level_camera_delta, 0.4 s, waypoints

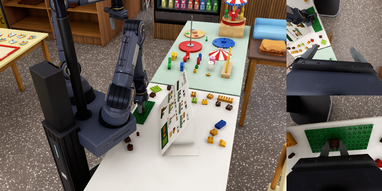R -62 1085 1374, 0 100 0, 35 0 94, 31. L -167 661 1595, 0 100 0, -72 0 69, 110. Base. Camera 1118, -3 58 81, 100 5 0

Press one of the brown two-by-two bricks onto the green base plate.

R499504500500500500490 L500500500500500500500 B500500500
